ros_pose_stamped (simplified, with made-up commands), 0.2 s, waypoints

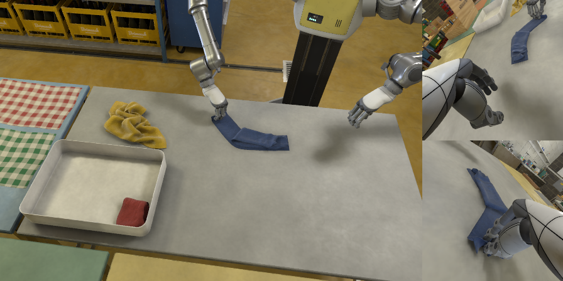R 634 -294 20, 8 10 -99, 53 84 13, 2, tips 16 35 136, 25 53 135, 7 53 137, -11 51 131. L 569 244 176, -1 0 -100, -76 65 0, 44, tips 14 -21 134, 25 -81 135, 7 -81 135, -11 -82 131. Base. Camera 1540 46 1065, -57 -24 -79, -40 92 1
right_pose: {position: {x: 0.6338, y: -0.2936, z: 0.0197}, orientation: {x: 0.278, y: 0.958, z: 0.061, w: 0.022}}
right_gripper: {position: 0.0016}
right_thumb: {thumb_x: 0.0159, thumb_y: 0.0353, thumb_z: 0.1361}
right_index: {index_x: 0.0254, index_y: 0.0531, index_z: 0.1354}
right_middle: {middle_x: 0.0068, middle_y: 0.0531, middle_z: 0.1367}
right_ring: {ring_x: -0.0112, ring_y: 0.0512, ring_z: 0.1314}
left_pose: {position: {x: 0.5691, y: 0.2443, z: 0.1758}, orientation: {x: 0.418, y: -0.908, z: 0.000, w: 0.005}}
left_gripper: {position: 0.0436}
left_thumb: {thumb_x: 0.0137, thumb_y: -0.0209, thumb_z: 0.1341}
left_index: {index_x: 0.0251, index_y: -0.0807, index_z: 0.1352}
left_middle: {middle_x: 0.0066, middle_y: -0.0808, middle_z: 0.1352}
left_ring: {ring_x: -0.0110, ring_y: -0.0816, ring_z: 0.1314}
base: {forward: 0.0000, left: 0.0000, turn_left: 0.000}

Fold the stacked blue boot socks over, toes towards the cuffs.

right_pose: {position: {x: 0.6336, y: -0.2912, z: 0.0177}, orientation: {x: 0.274, y: 0.960, z: 0.058, w: 0.018}}
right_gripper: {position: 0.0006}
right_thumb: {thumb_x: 0.0199, thumb_y: 0.0683, thumb_z: 0.1231}
right_index: {index_x: 0.0204, index_y: 0.0371, index_z: 0.1284}
right_middle: {middle_x: 0.0058, middle_y: 0.0431, middle_z: 0.1317}
right_ring: {ring_x: -0.0112, ring_y: 0.0511, ring_z: 0.1314}
left_pose: {position: {x: 0.5696, y: 0.2444, z: 0.1754}, orientation: {x: 0.418, y: -0.908, z: 0.000, w: 0.005}}
left_gripper: {position: 0.0442}
left_thumb: {thumb_x: 0.0132, thumb_y: -0.0202, thumb_z: 0.1335}
left_index: {index_x: 0.0249, index_y: -0.0811, index_z: 0.1349}
left_middle: {middle_x: 0.0062, middle_y: -0.0810, middle_z: 0.1348}
base: {forward: 0.0000, left: 0.0002, turn_left: 0.000}
